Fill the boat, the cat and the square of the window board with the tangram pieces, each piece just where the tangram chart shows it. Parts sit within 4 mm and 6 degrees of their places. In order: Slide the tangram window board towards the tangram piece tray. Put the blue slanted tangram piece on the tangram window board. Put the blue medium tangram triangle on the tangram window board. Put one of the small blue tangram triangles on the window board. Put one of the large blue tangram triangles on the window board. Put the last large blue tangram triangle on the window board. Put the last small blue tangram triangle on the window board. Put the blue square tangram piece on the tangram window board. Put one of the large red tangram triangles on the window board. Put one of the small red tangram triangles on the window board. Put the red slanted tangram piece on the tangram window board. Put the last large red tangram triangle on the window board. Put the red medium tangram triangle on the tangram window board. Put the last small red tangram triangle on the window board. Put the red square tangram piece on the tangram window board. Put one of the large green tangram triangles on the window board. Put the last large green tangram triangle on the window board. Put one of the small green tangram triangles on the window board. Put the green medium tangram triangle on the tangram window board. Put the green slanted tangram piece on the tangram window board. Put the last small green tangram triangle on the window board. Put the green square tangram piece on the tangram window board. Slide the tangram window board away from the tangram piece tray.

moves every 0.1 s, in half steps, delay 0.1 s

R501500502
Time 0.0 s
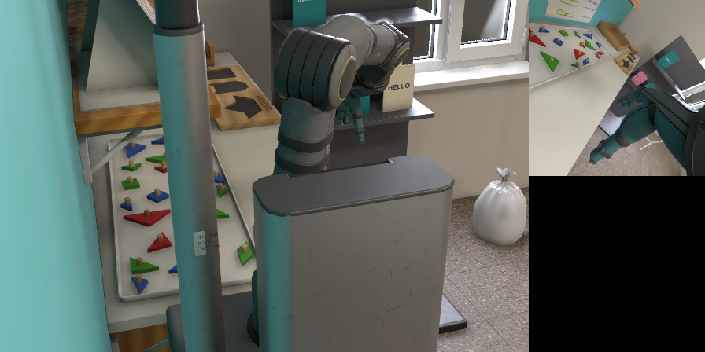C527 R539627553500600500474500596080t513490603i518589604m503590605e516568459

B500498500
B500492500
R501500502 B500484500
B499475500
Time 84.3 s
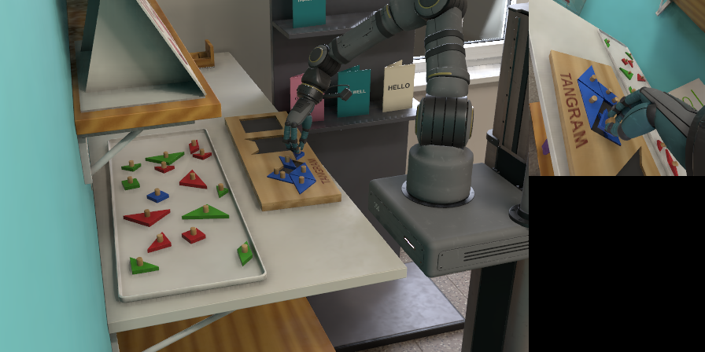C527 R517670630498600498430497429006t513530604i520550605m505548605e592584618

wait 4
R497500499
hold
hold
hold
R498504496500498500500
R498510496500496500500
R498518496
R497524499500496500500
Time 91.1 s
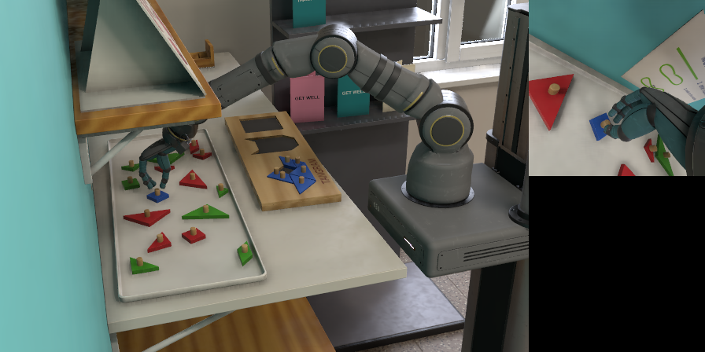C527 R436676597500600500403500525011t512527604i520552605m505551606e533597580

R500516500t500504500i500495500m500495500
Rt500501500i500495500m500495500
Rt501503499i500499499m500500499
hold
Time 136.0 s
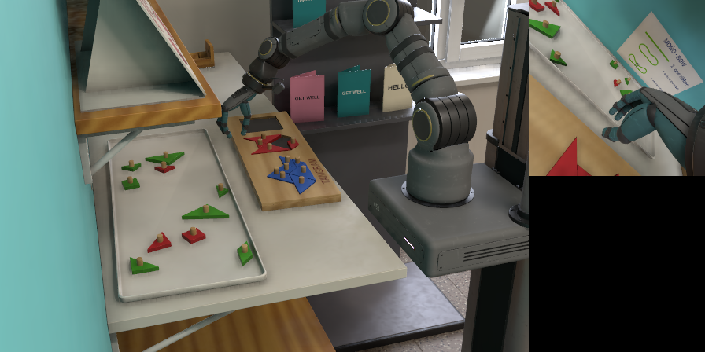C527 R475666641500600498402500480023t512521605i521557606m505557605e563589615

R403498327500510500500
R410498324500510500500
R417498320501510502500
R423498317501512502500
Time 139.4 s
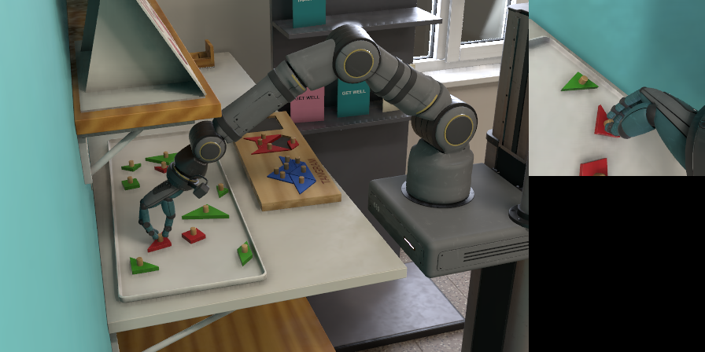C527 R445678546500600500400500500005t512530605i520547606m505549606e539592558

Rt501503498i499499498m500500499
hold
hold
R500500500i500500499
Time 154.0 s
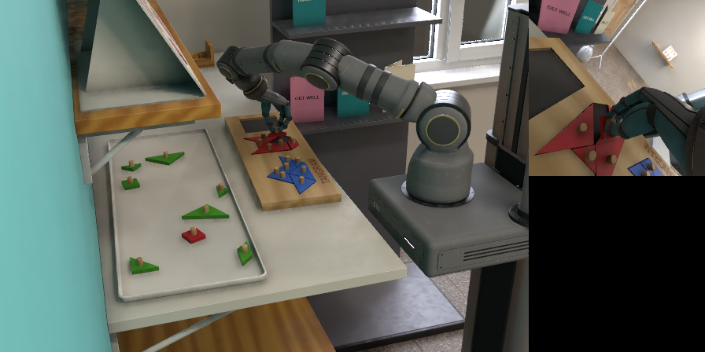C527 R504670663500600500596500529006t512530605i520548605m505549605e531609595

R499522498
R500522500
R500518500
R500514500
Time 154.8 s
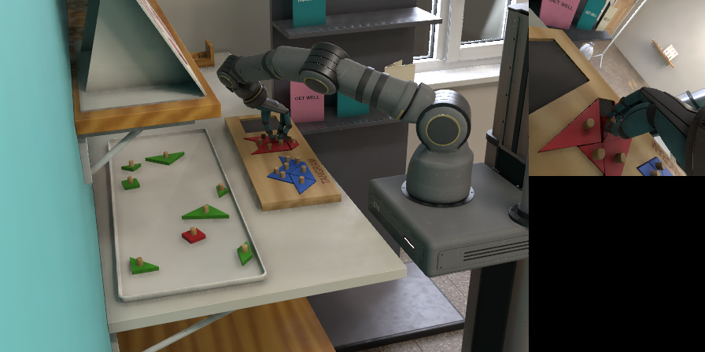C527 R504676663500600500596500529006t512530605i520548605m505549605e530611595

hold
R499500498
R500500500500502500500
hold
hold
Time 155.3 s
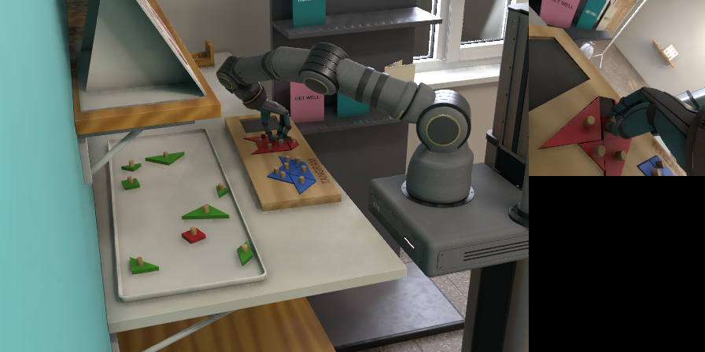C527 R504676662500600500596500529006t512530605i520548605m505549605e530611595

hold
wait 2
R499500498t501501500i500499500m500499500
Rt500501500i500499500m500499500
Rt500499500i500501500m500501500
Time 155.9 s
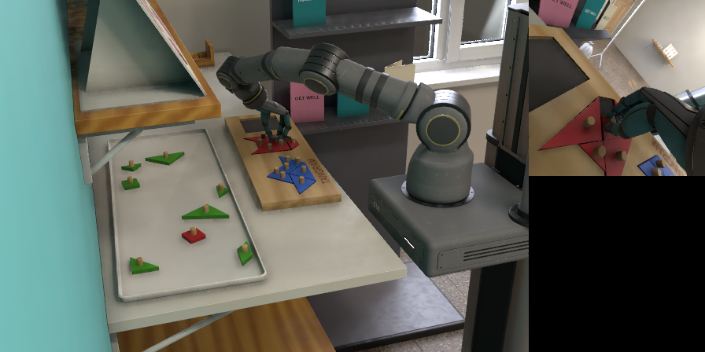C527 R504676662500600500596500528006t513530605i521548606m505549605e530611595

Rt500498500i500502500m500502500
R500500500t500497500i500503500m500503500
R500498500t500497500i500503500m500504500
R500488500t500493500i500507500m500507500
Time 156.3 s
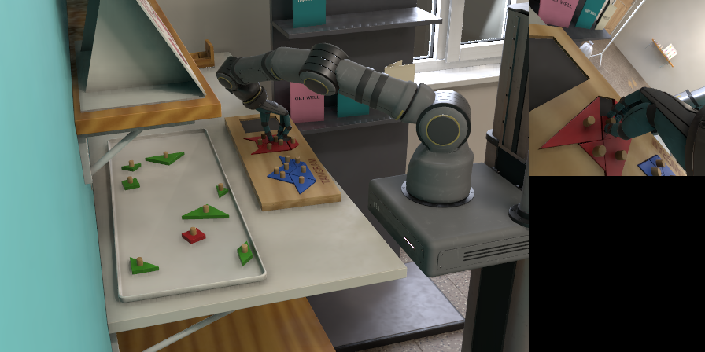C527 R504676662500600500596500528010t512528605i521550606m506551605e530611595

R499474498m500505500
R497460488500496500500i499505500
R490452474500492500500m500501500
R477454442500482500500
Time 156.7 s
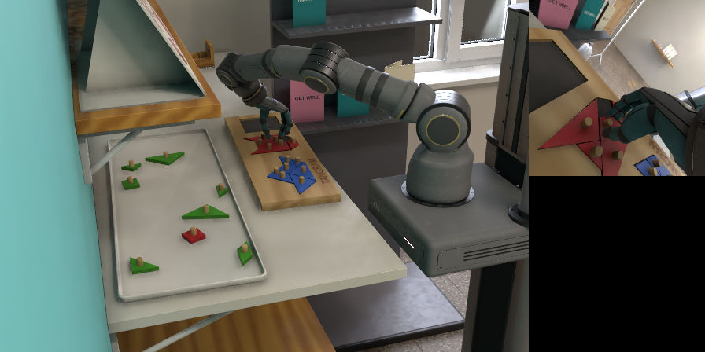C527 R504674662500600500596500528022t512522605i521557606m506557605e530610595

R462460407500472500500
R448472370500460500500
R440482345500454500500
R433490330499448498500
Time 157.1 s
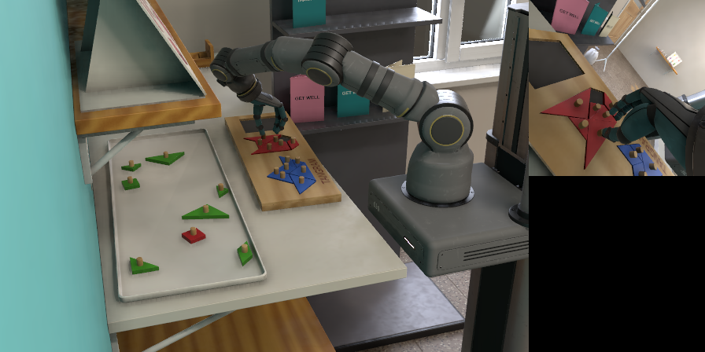C527 R498667648500600500591500542023t512521605i520557606m506557605e532600580

R432496324499448498500
R430500323499446498500
R432500322500446500500
R431500325500446500500
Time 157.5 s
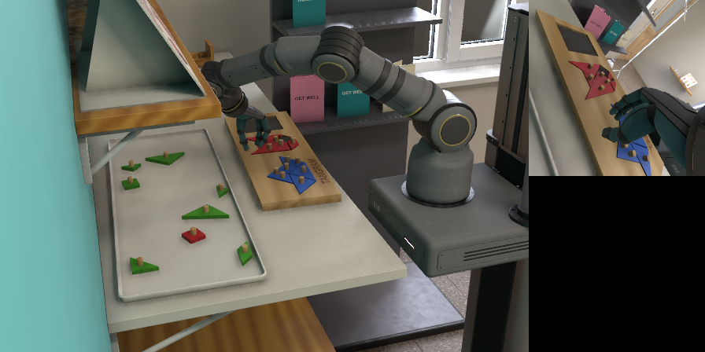C527 R489666624500600500578500563023t512521605i520557606m506557605e534595568

R432500322498446501500
R430500323498448501500
R430500323498448501500
R430502323500448500500
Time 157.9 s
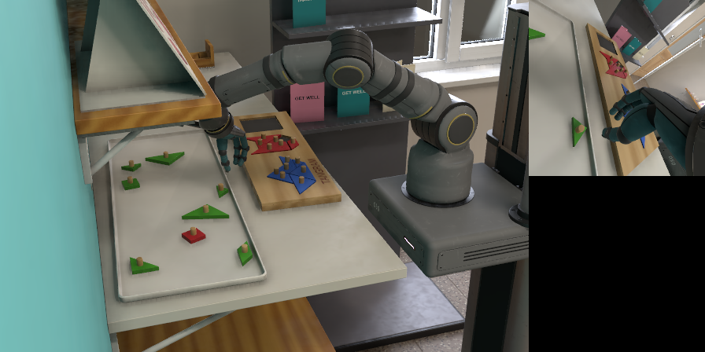C527 R477666594500600500554500584023t512521605i520557606m506557605e538595553

R431508325500446500500
R436516336500450500500
R443524350498454501500
R454530378498464501500
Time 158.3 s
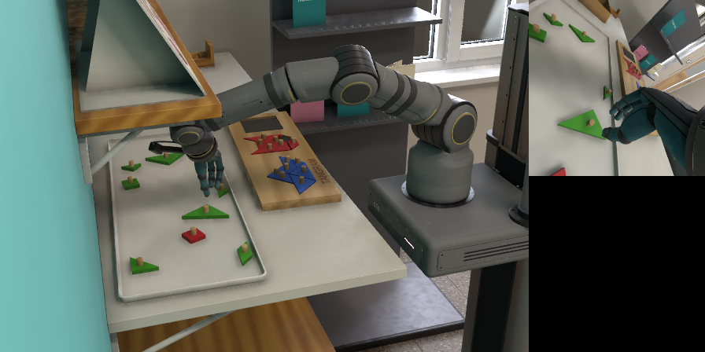C527 R467667570500600501532499595023t512521605i520557606m506557605e537600547

R464530408498472501500
R476524441498482501500
R486516467500488500500
hold
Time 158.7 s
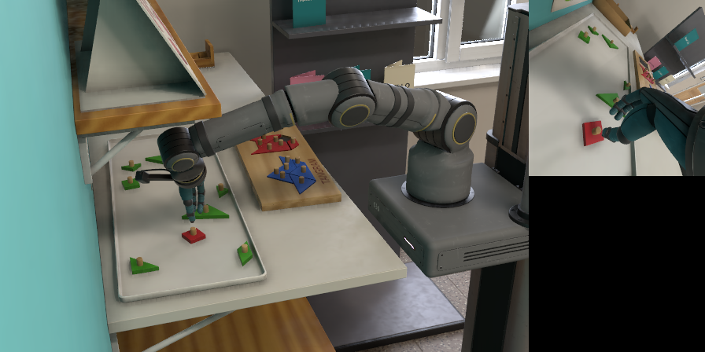C527 R461672553500600500514500599023t512521605i520557606m506557605e535610543

hold
hold
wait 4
R500498504
hold
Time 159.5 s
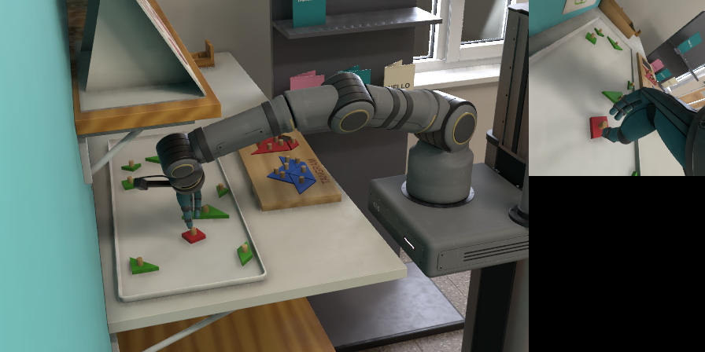C527 R460673552500600501512499599023t512521605i520557606m506557605e535610542

hold
hold
hold
R501514502498500501500t500505500i500496500m500497500
R502528504t500507500i500494500m500495500
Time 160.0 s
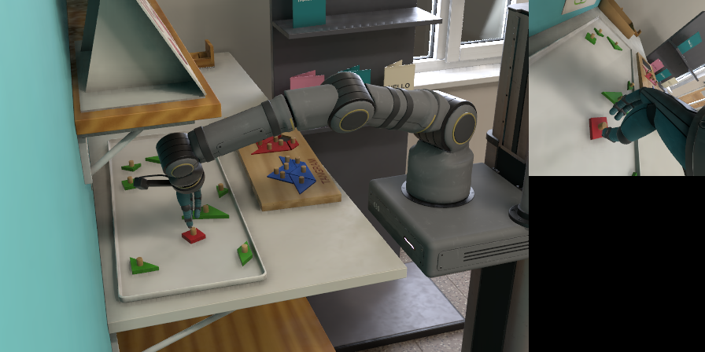C527 R460673552500600501512500599022t512522605i520557606m506556605e535610543

R502536504t500507500i500494500m500495500
R502536504t500507500i500493500m500495500
R501526502t500506500i500494500m500495500
Rt500506499i500493499m500495500
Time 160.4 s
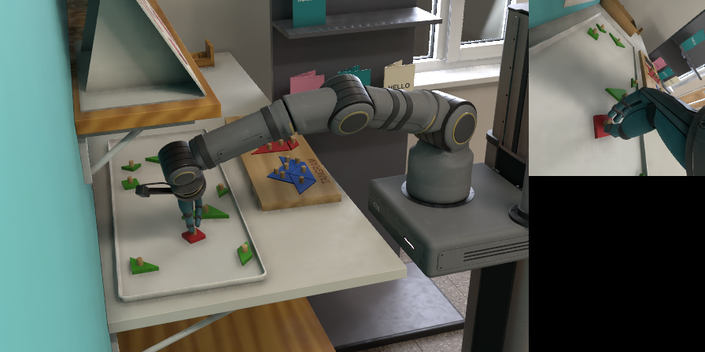C527 R461678552500600500512500599007t512530605i520549606m506550605e535611542

Rt500502499m500499500
Rt500504498i500498499
Rm500500499
Rt501504499m500499499
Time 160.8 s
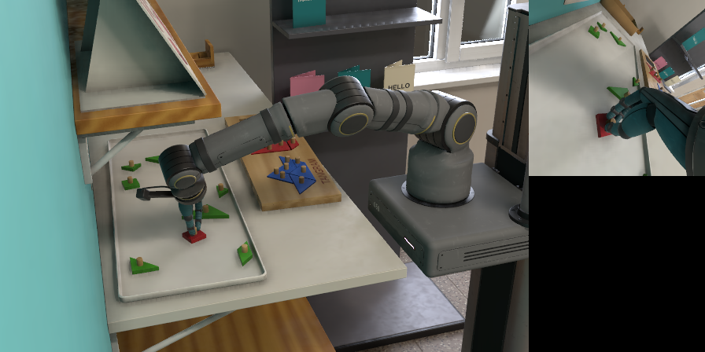C527 R461679552499600500512500599006t512530605i521547606m506550606e534612542

hold
hold
R499486503
R500472504
R503454512
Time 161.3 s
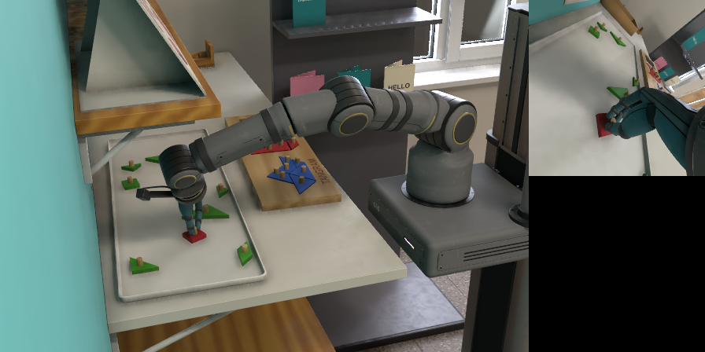C527 R461678552500600500512500599006t513530605i521548606m506550605e534612542

R510444524
R524446555499496498500
R538452588499492498500
R552466621499490498500
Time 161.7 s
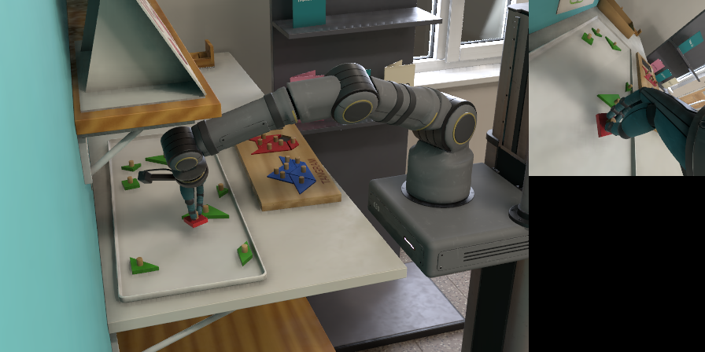C527 R463670559500600500511500599006t513530605i521548606m506550605e538602543

R562478646500488500500
R569490660500488500500
R571494665500486500500
R574498666502486499500
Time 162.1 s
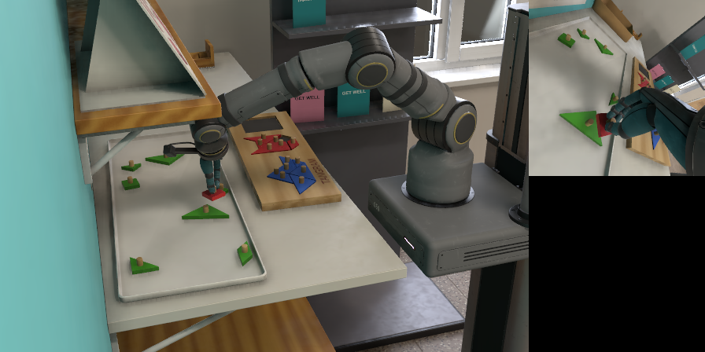C527 R471667578499600499505501600005t513530605i521548606m506550605e544591548

R574500666502486499500
R573500665502486499500
R573500665499486498500
R571500665499486498500
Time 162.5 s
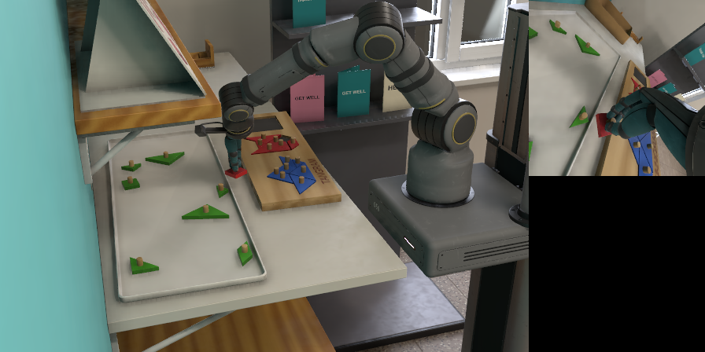C527 R482667604500600500498500600005t513530605i521548606m506550605e550582556

R572500667500486500500
R571500665500486500500
R574500666502486499500
R573500665502486499500
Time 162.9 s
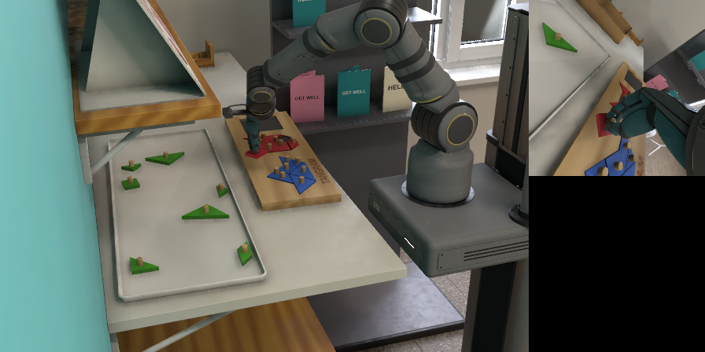C527 R494667632500600499489501599005t513530605i521548606m506550605e553577568

R570502664502486499500
R566506655501488502500
R560510642501488502500
R550514616
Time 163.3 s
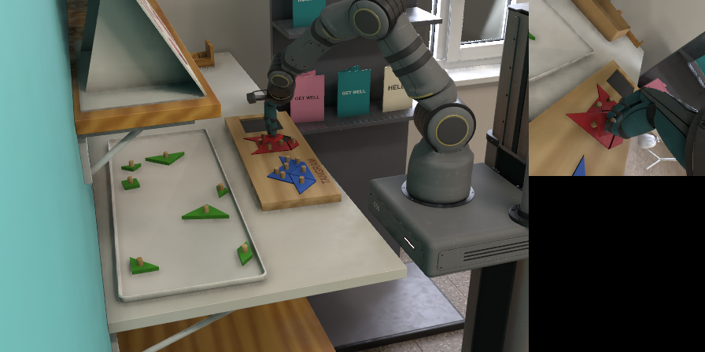C527 R503668654501600499483501599005t513530605i521548606m506550605e553577577

R538514588503492501500
R525510557
R514508533
hold
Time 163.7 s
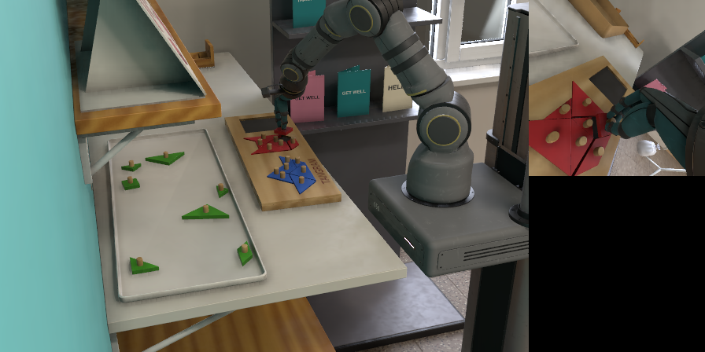C527 R509670667500600500479500598005t513530605i521548606m506550605e553579587

R501502506500500500500
hold
hold
hold
hold
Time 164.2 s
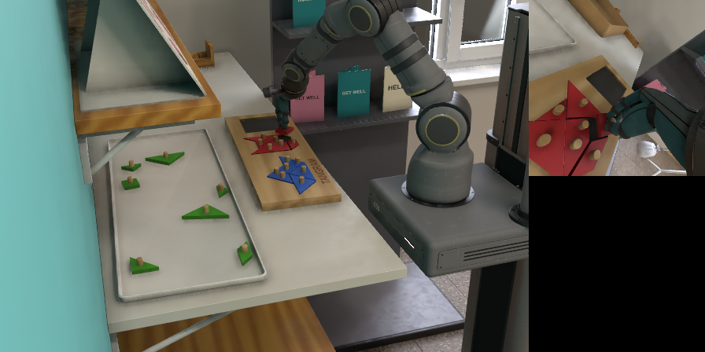C527 R510670669500600500479500598005t513530605i521548606m506550605e553579589

hold
R499500498
hold
hold
R499498498
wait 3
R498504496500502500500
R497508495500504500500
R497516495
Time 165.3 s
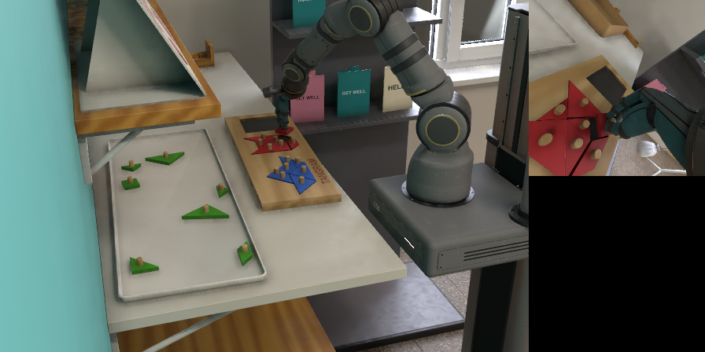C527 R510670668500600500479500598005t513530605i521548606m506550605e553579589

R498520496
R499522498500502500500
R499520498
R499518498
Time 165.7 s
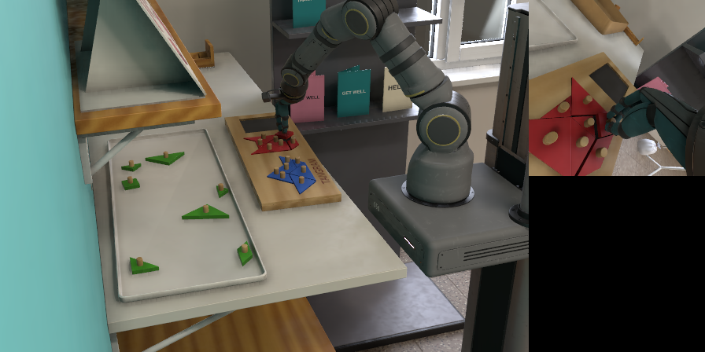C527 R509673668500600500481500598005t513530605i521548606m506550605e551580588

R500514500
R500510500
R501506502
R500504500
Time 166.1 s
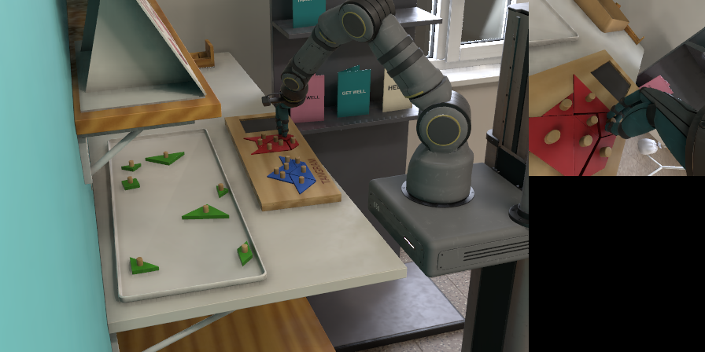C527 R509676668500600500481500598005t513530605i521548606m506550605e549582589

R500504500
hold
hold
R498500501
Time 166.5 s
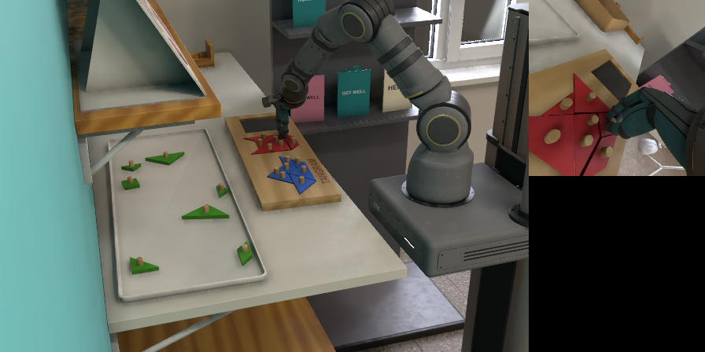C527 R510676668500600500481500598005t513530605i521548606m506550605e549582589

hold
hold
hold
R500500500t501502500
Rt500501500i500499500m500499500
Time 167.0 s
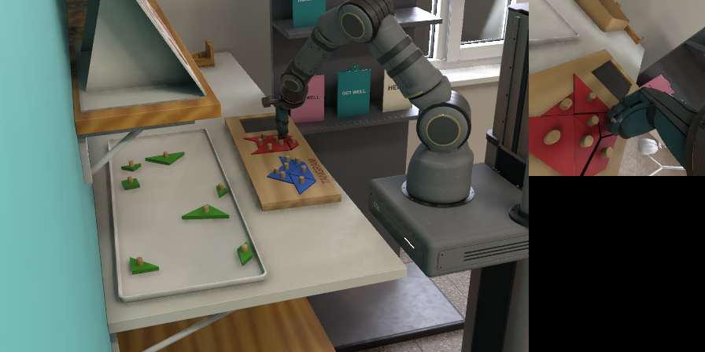C527 R509676668500600500481500598006t513530605i521548606m506550605e549582589

R500502500t500499500i500501500m500501500
Ri500502500m500502500
Rt500498500i500502500m500502500
R499496498t500497500i500503500m500503500
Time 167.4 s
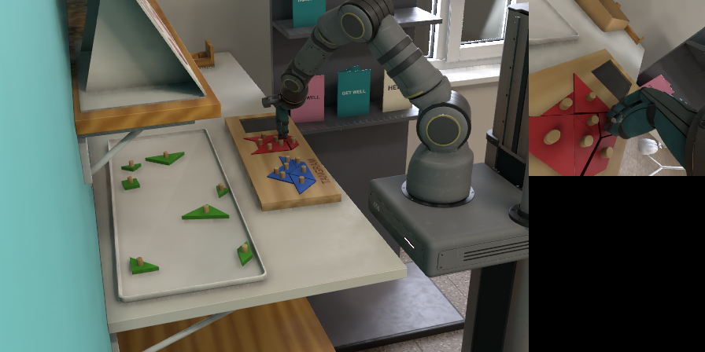C527 R509676668500600500481500598008t513529605i521549606m506551605e549582589

R499486498t500494500i500506500m500506500
R499474498t500493500i500507500m500506500
R495460489m500503500
R488452475i499503500
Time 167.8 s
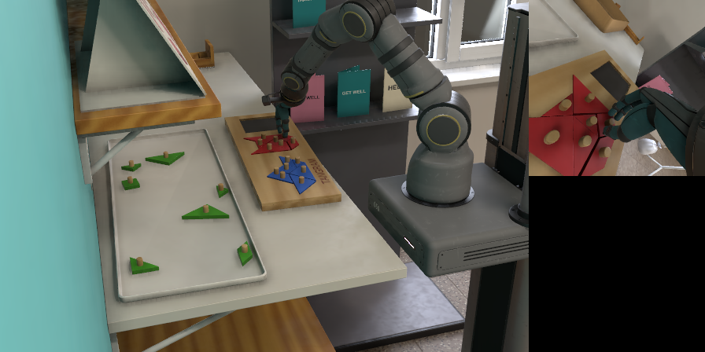C527 R509673668500600500481500598021t512522605i521556606m506557605e551581588

R473454444
R455462411500498500500e520478446
R438474377500496500500
R427482353
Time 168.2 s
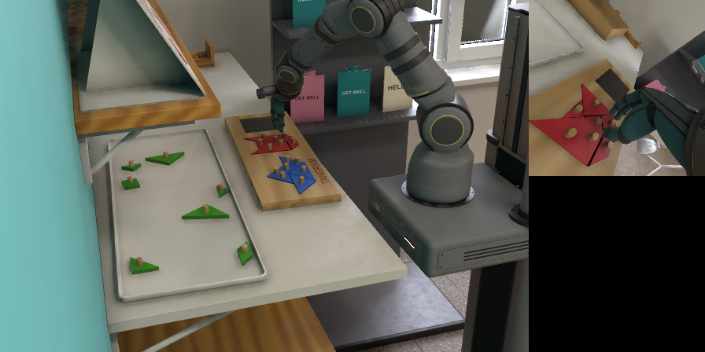C527 R505668659500600500481500598023t512521605i520557606m506557605e553578583

R421490338499496498500
R419496333499496498500
R420498330
R418500331500496500500
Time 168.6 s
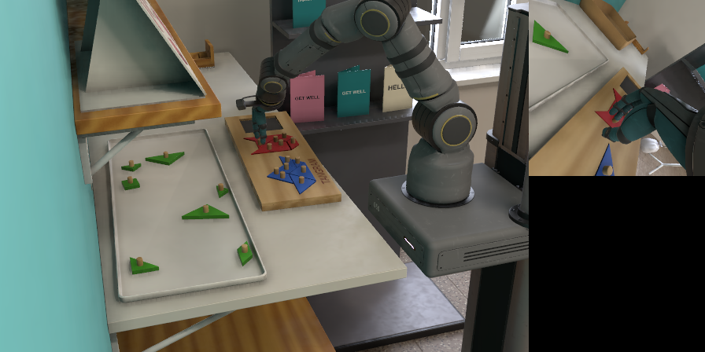C527 R493666635500600500478500598023t512521605i520557606m506557605e554576572

R419500328500496500500
R417502329500496500500
R418504331498496501500
R419508333498496501500
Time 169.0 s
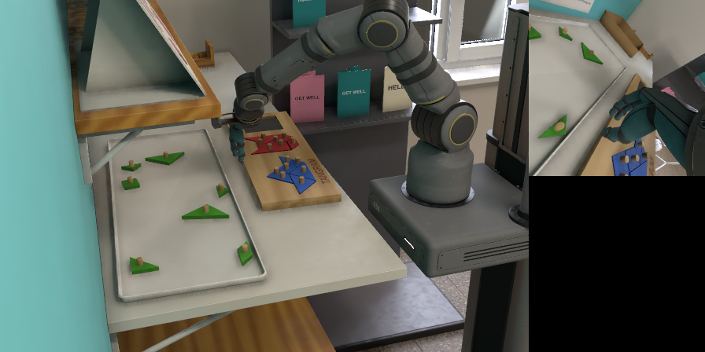C527 R479666606500600500476500597023t512521605i520557606m506557605e552579559

R425516341498496501500
R431524353500496500500
R445530382500496500500
R456532410
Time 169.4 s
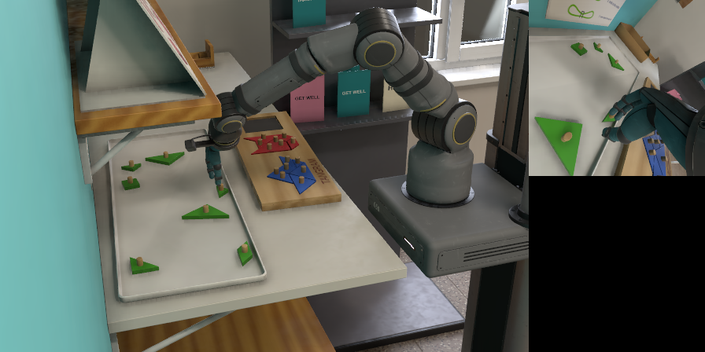C527 R469669583500600500475500597023t512521605i520557606m506557605e547586551

R472524442
R483516466
hold
hold
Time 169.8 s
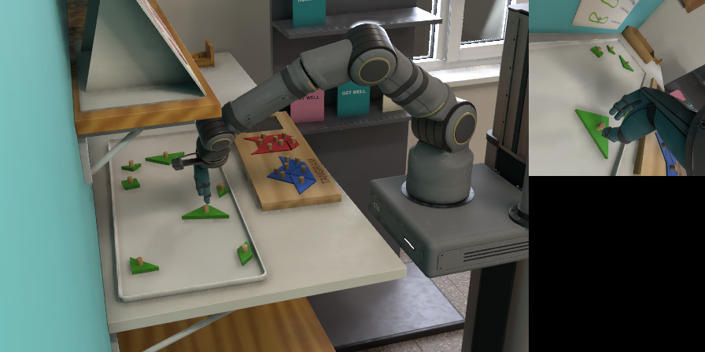C527 R465672575500600500474500597023t512521605i520557606m506557605e545590548

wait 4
R499500503
hold
R500500504
hold
hold
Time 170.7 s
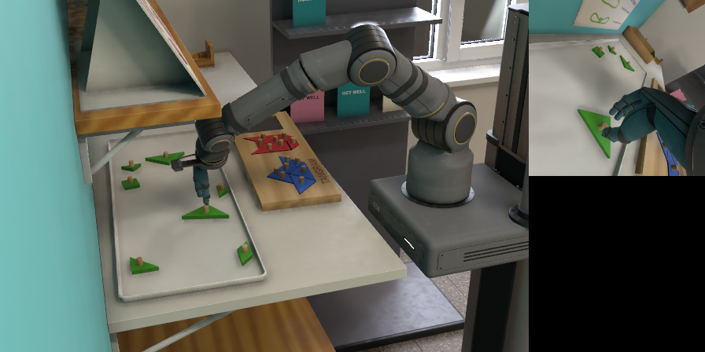C527 R465672575500600500474500597023t512521605i520557606m506557605e545590548

hold
hold
R500514500t500507500i500494500m500495500
R500526500499498498500
R501536502t500507500i500494500m500495500
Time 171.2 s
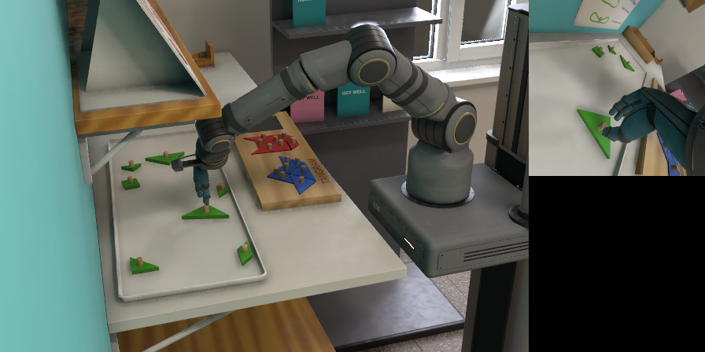C527 R465674575500600500474500596015t512526605i520553606m506554605e544591548

R501534502t500507500i500493500m500494500
R501526502500500500500t500506500i500494500m500495500
Rt500506500i500493500m500494500
Rt500504499i500497499m500499499
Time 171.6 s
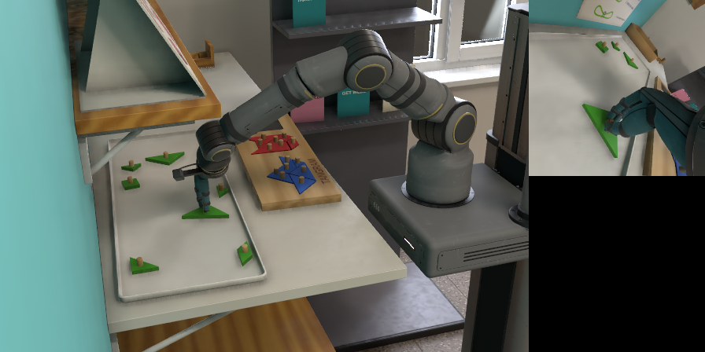C527 R465678576500600500473500596006t512530606i520548606m506549606e543592548

R500504500
hold
hold
hold
R500486500
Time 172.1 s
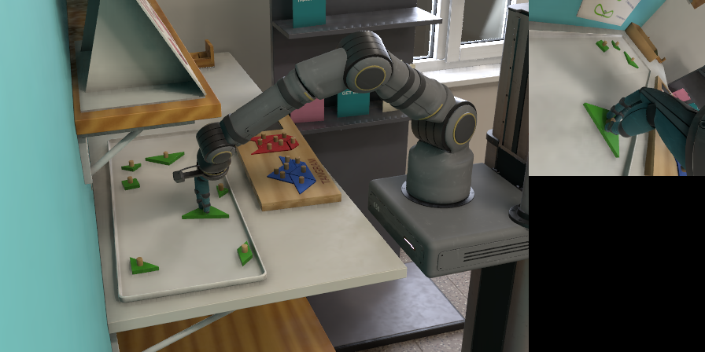C527 R465679575500600500473500596005t512531605i521548606m506549605e543593547

R501472502
R503454512
R507444528500498500500
R516444561
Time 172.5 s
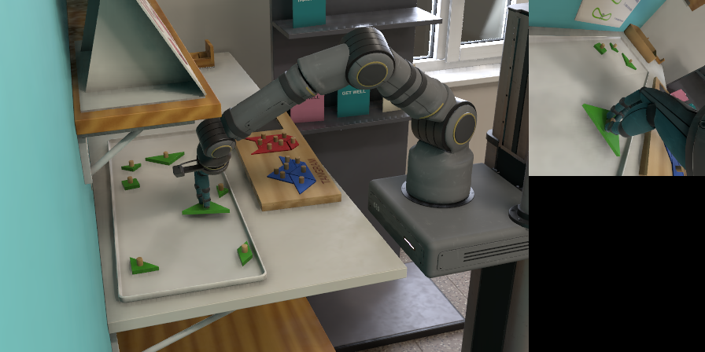C527 R465675576500600500473500596005t512531605i521548606m506550605e544591548

R527452596500494500500
R535466632500494500500t501504499
R543480657500492500500
R547490671500492500500
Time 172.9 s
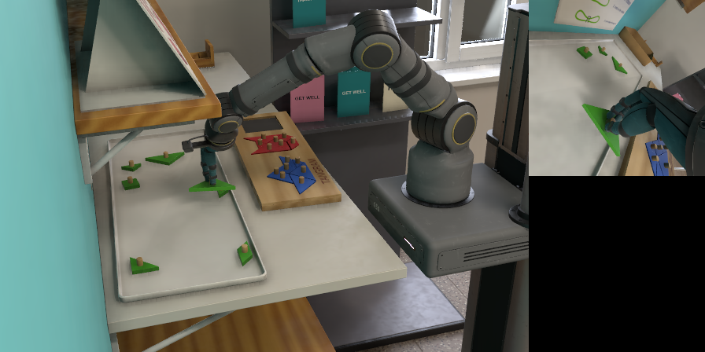C527 R470667593500600500470500595005t512531605i521548606m506550605e548584555

R551496678500490500500
R551498678500490500500
R551498680500490500500
R551498680500492500500
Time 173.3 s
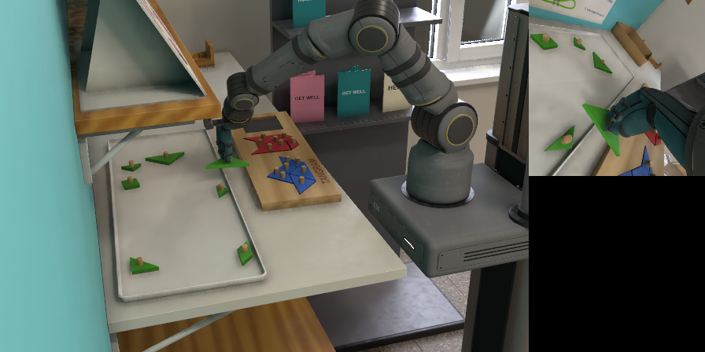C527 R477667620500600499465501594005t512531605i521548606m506550605e549580566

R551498680500492500500
R551498680502492499500
R550500680502490499500
R550502680503490501500
